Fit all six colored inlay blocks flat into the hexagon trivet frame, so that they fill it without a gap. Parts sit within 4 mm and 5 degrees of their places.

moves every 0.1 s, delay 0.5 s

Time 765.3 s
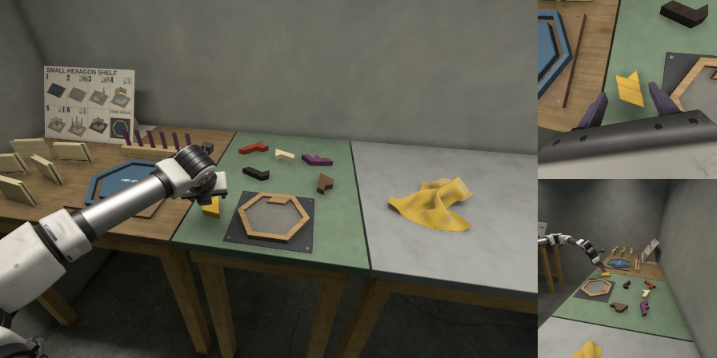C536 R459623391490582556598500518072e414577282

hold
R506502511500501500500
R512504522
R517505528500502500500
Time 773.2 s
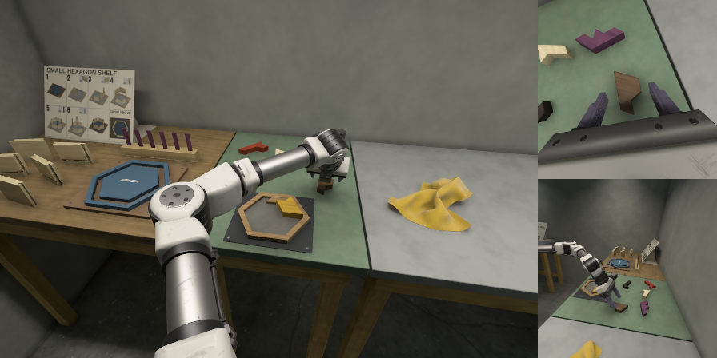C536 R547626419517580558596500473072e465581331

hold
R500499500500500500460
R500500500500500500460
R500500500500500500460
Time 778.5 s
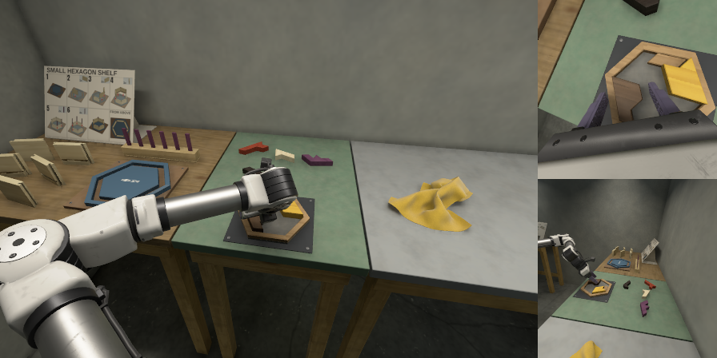C536 R493623380482581556595501530071e426573302

R543502520488537503500
R542502520489537505500
R541501520490538507500
R540501520491538508500
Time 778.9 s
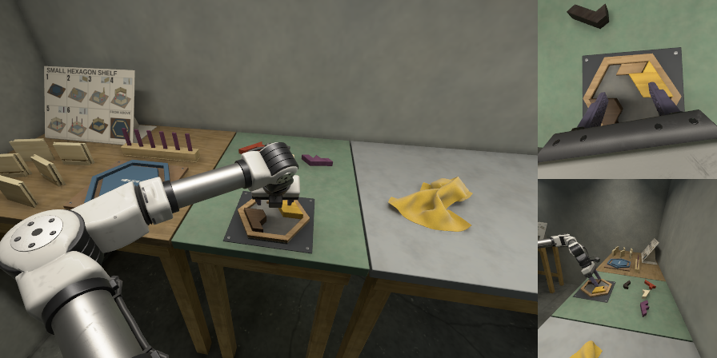C536 R509622388505589545599501487071e432574309

R538501520492537509500
R537501520493537510500
R537501521495537511500
R536501522497537512500
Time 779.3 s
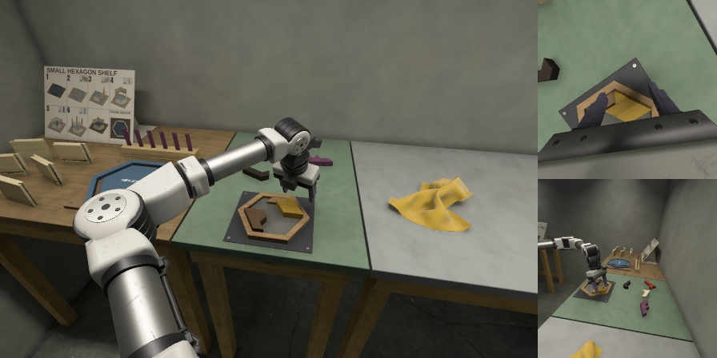C536 R526623397518596523578501437071e449575323

R530500520499531511500
R522500515500523508500
R512500509500514505500
R504500505
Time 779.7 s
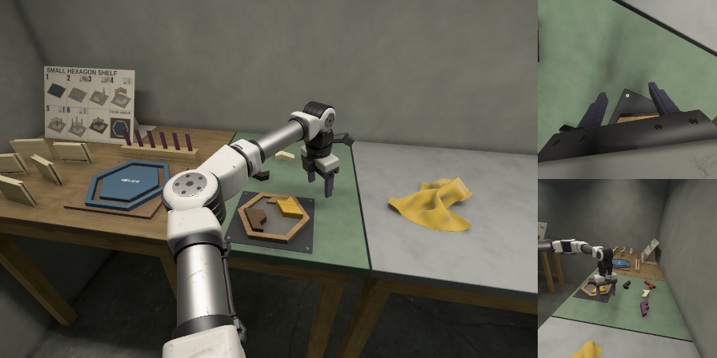C536 R543623405511599503534499406071e478574334

hold
hold
hold
B504500500
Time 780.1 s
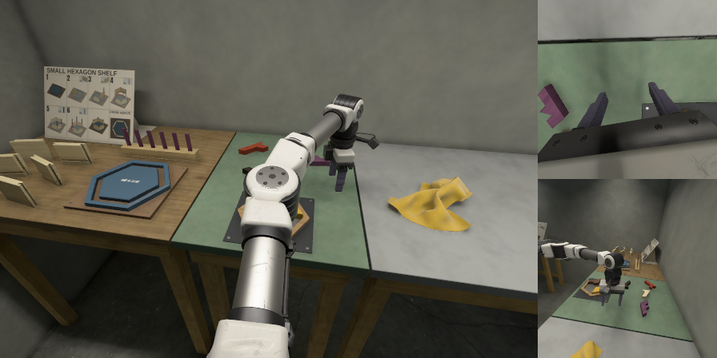C536 R553623412501600499499499400071e505573335

B514499500
B529497500
B543495500
B554495500
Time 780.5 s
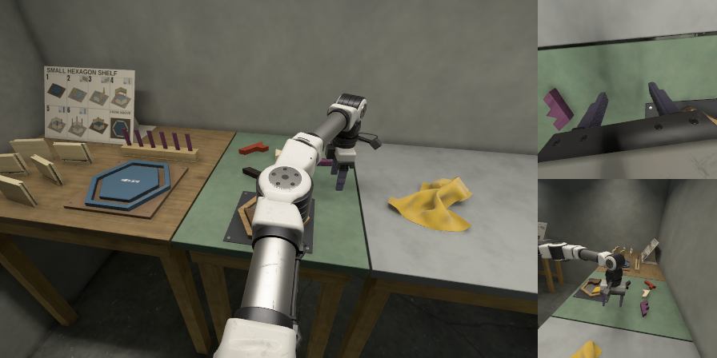C536 R553623412500600500498500400071e506573335

B560494500
B561494500
B557495500
B548496500
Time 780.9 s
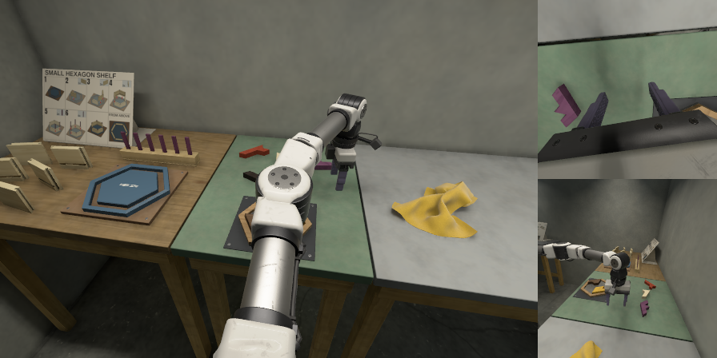C536 R553623412500600500498500400071e506573336

B537496500
B523497500
hold
hold
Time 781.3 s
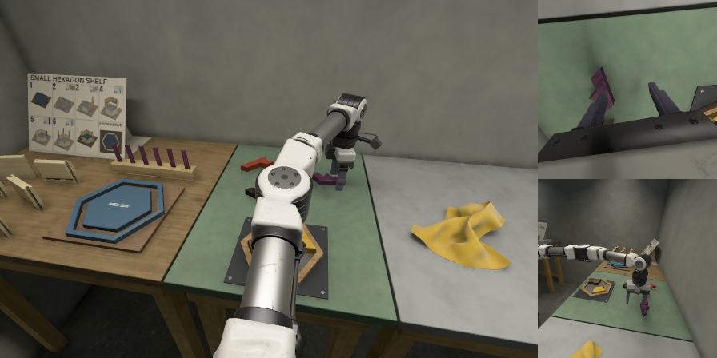C536 R553623412500600500498500400071e506573335

hold
hold
hold
hold
